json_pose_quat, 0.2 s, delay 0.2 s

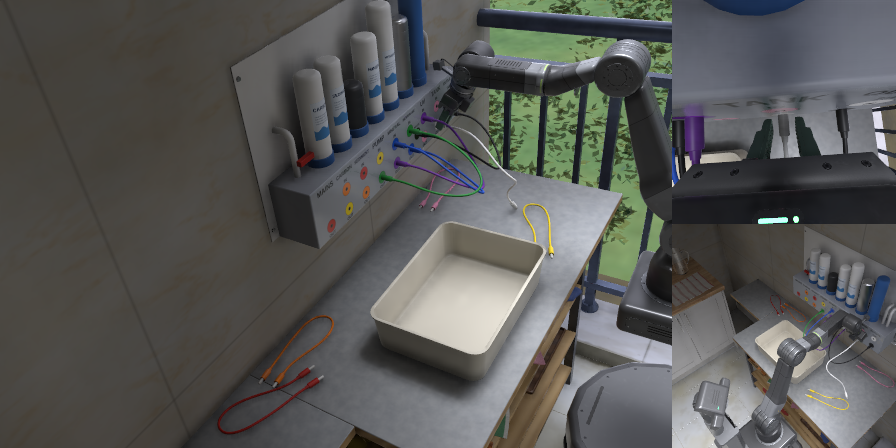R 723 -53 1131, 45 -1 -89, -2 -100 0, 28. Base. Camera -15 1428 1992, 51 -64 -58, -83 -54 -13
{"arm": {"position": [0.723, -0.053, 1.131], "rotation": [0.004, 0.972, -0.011, 0.234], "gripper": 0.028}, "base": [0.000, 0.000, 0.000]}

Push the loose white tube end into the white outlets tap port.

{"arm": {"position": [0.684, -0.073, 1.186], "rotation": [0.009, 0.975, -0.060, 0.212]}}
